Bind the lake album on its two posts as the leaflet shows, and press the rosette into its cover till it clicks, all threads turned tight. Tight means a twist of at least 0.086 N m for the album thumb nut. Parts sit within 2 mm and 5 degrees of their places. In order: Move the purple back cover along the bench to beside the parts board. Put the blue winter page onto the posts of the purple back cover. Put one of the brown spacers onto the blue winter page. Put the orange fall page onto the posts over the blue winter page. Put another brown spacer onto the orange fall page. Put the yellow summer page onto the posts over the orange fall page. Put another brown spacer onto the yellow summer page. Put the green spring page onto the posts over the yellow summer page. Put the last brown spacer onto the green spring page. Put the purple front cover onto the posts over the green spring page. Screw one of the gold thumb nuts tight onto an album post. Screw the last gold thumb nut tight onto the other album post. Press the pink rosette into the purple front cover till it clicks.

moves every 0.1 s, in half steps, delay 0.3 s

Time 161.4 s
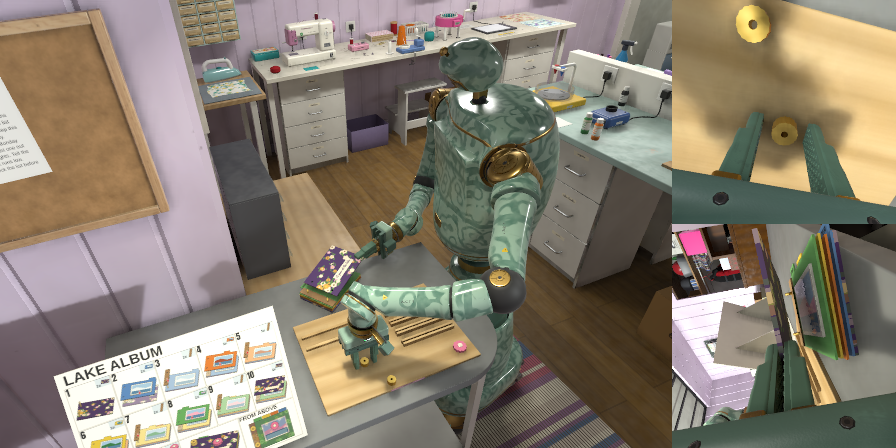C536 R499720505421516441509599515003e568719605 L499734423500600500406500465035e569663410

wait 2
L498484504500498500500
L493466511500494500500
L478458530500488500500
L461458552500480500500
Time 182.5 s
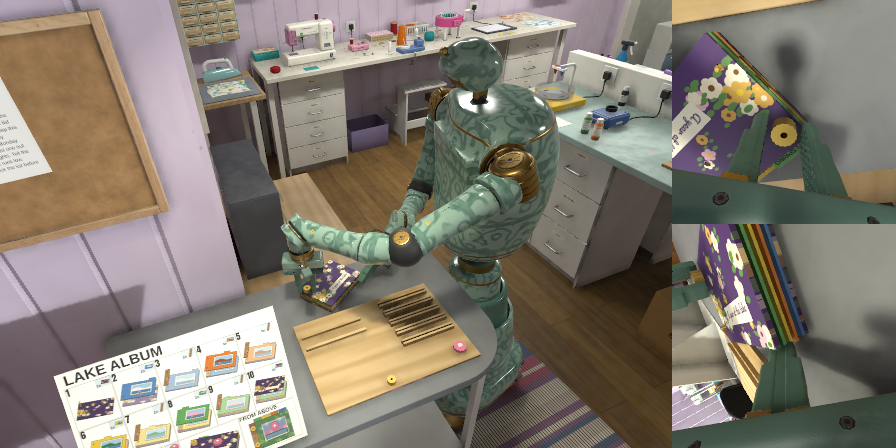C536 R501734494438555444540584537000e561717592 L461728483500600500400500491029e527668453

L500502500498390500500
L502502500498388500500
L502500502500388500500
L500500500500390500500
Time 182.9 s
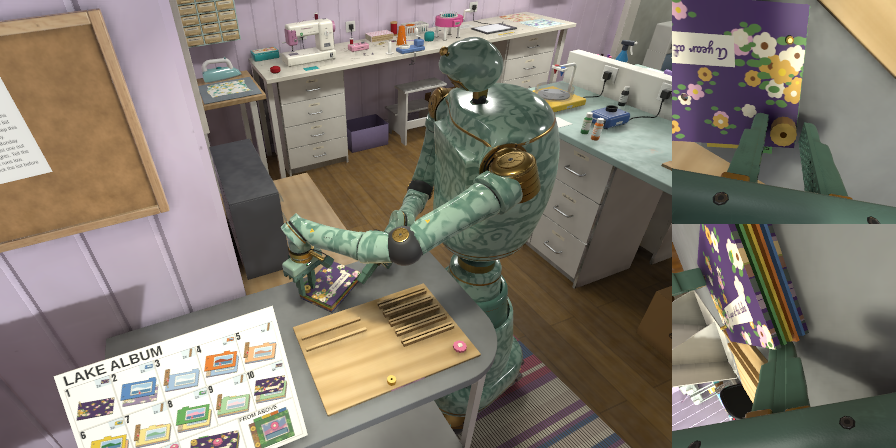C536 R501734494438554444540584537000e561717592 L461728483500600500447500415029e526665452

L500502500500388498500
L502502500502388498500
L502502500500390500500
L500500500498390500500
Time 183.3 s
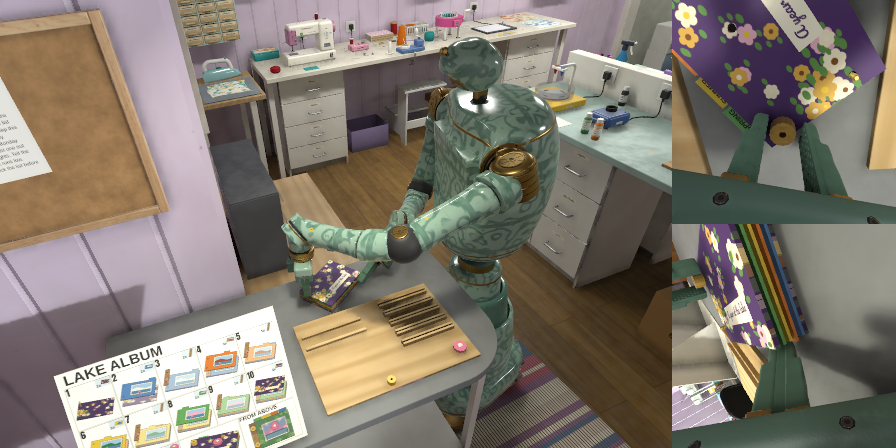C536 R501734494438555444540584537000e561717592 L461728483500600500527500404029e526664452

L500500500500388500500
L502502500500388500500
L500502500500388500500e497484496
L500502500500404500500
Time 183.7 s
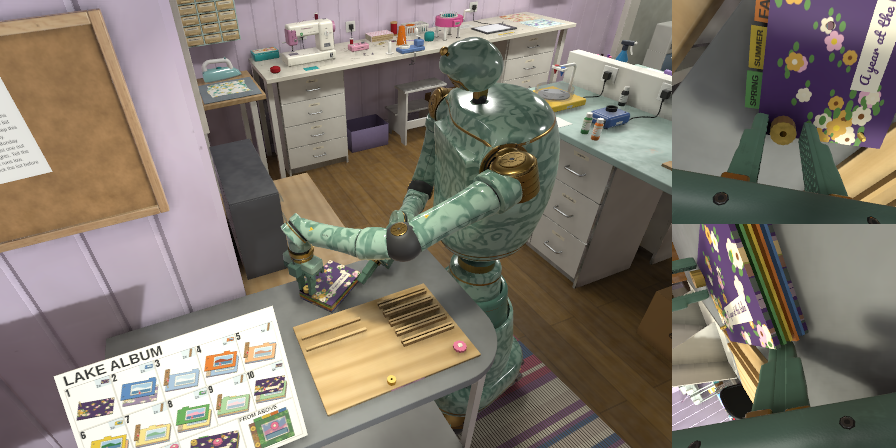C536 R501734494438554444540584537000e561717592 L461728483500600500589500455029e525662452

R500502500 L500500500500430500500
L502500500500458500500
hold
L500502500
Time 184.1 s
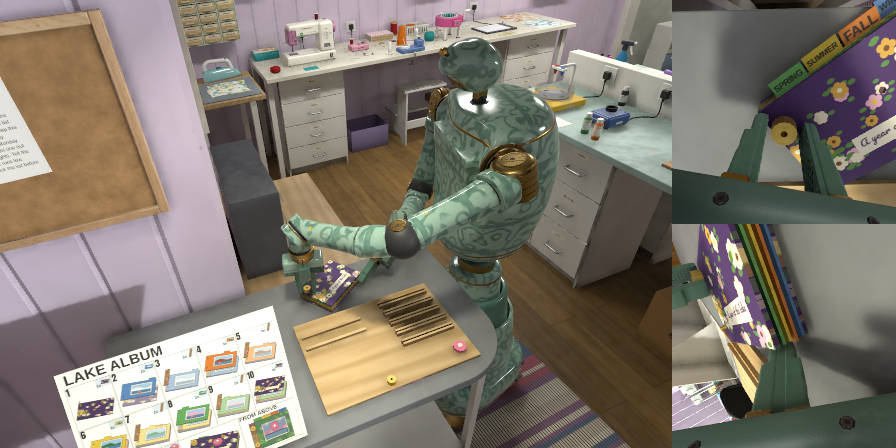C536 R501734494438555444540584537000e561717592 L461728483500600500599500517029e525660451

L500502500500500500500
L500502500500500500471
hold
hold
hold
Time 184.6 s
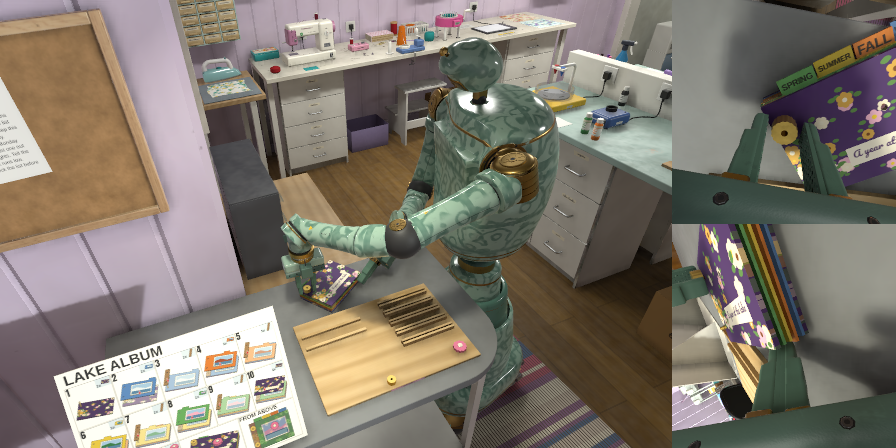C536 R501734494438555444540584537000e561717592 L461728483500600500596500530029e525660451

L502502500500524500500
L502502500500568500500
L502502502500600500500
L502502502500610500500
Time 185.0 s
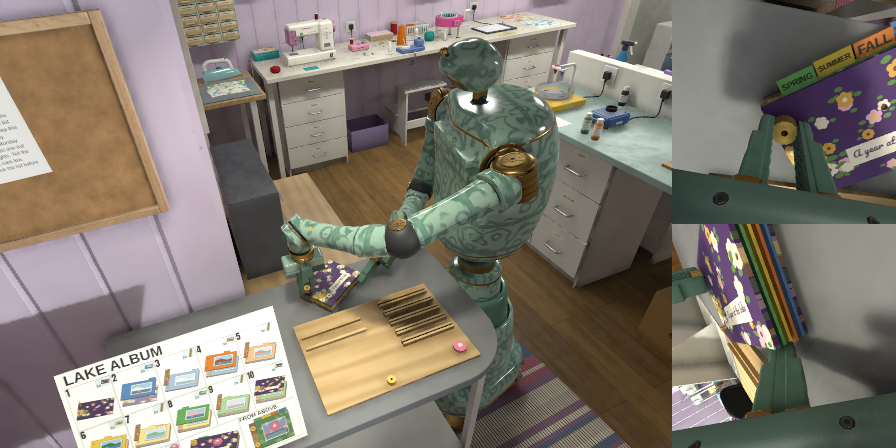C536 R501734494438555444540584537000e561717592 L461728483500600500596500528019e525660451

L502502500500612500500
L500502500502612500500
L500502500502612500500
L500502500502612502500e502502498
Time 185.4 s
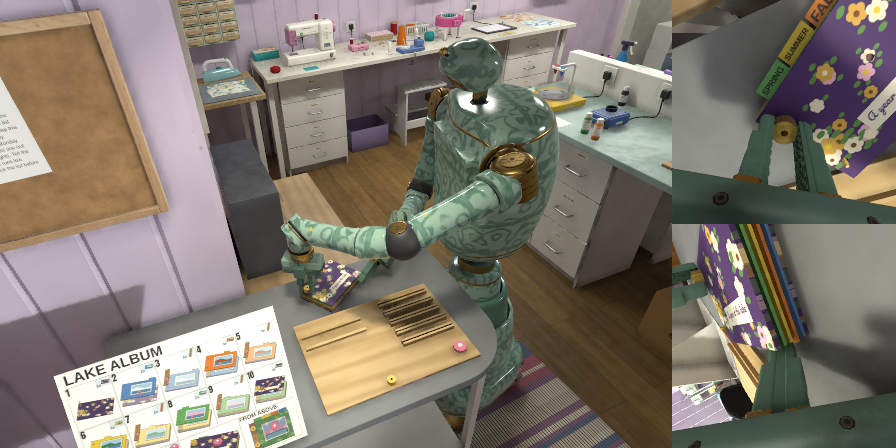C536 R501734494438555444540584537000e561717592 L461728483500600500590500457019e525663452

L502502500502612502500
L502502500500610502500
L500502500500610500500
L500502502500612500500
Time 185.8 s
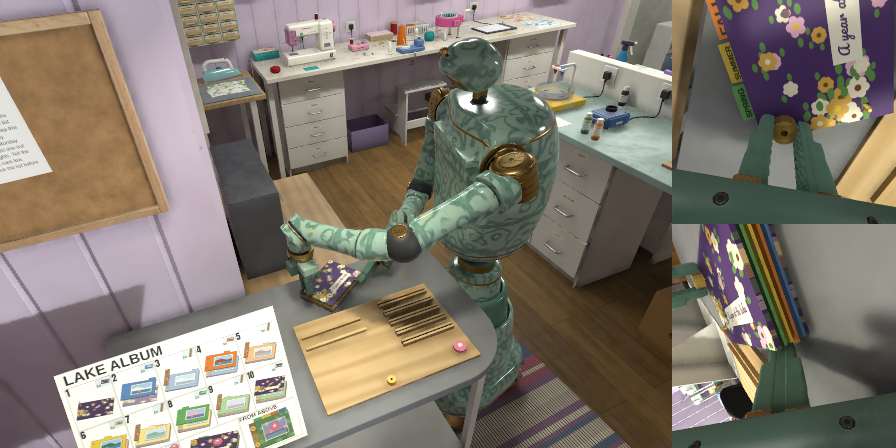C536 R501734494438555444540584537000e561717592 L461728483500600500529500404019e526664452

L500502500502612500500
L500502500502612500500
L500502500502612500500
L502502502502612500500
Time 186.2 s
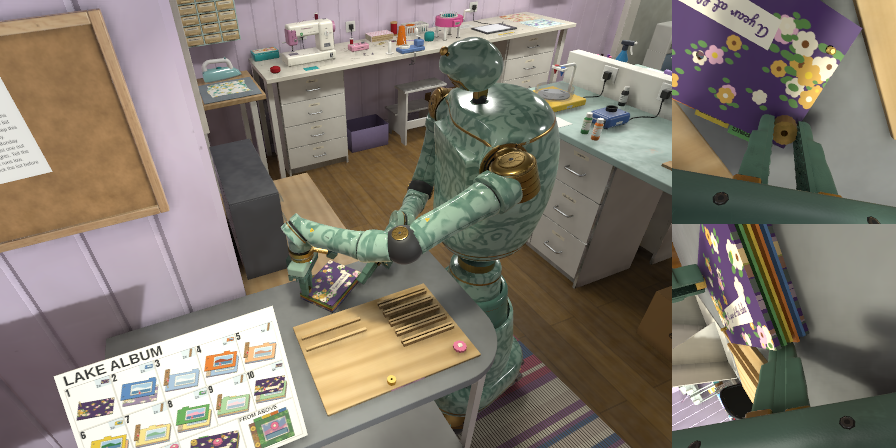C536 R501734494438555444540584537000e561717592 L461728483500600500450500413019e526666452

L502502500502610500500
L500502500502612502500
L500502500502612502500e500500498
L500502502500612502500
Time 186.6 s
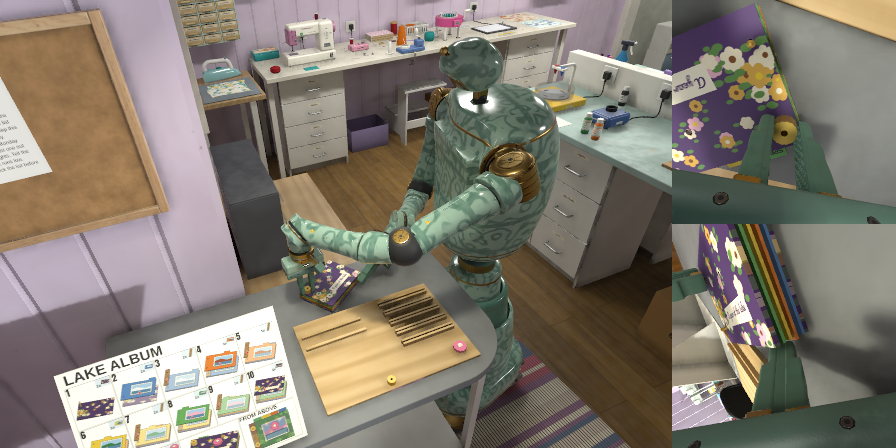C536 R501734494438555444540584537000e561717592 L461728483500600500402500478019e527668453

L500502502500612502500
L500502500502610502500
L500502500502612502500
L500502500502612502500
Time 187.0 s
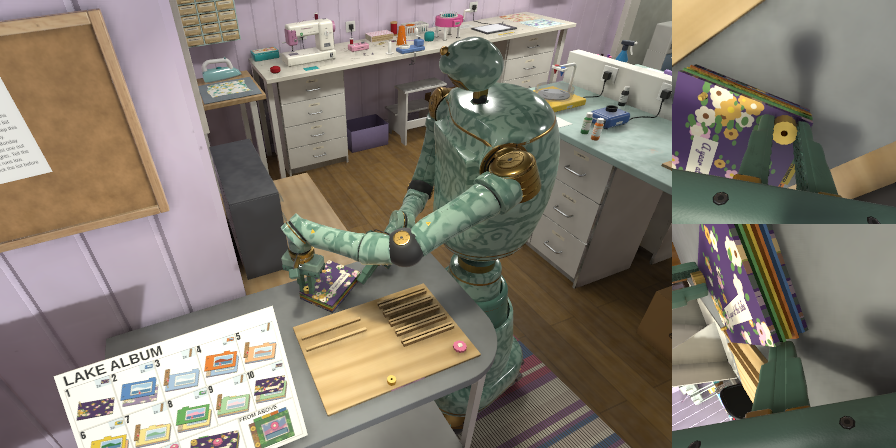C536 R501734494438554444540584537000e561716592 L461728483500600500418500557019e527669453

L500502502502610500500
L500502502502612500500
L500502502502612502500
L500502502502612502500
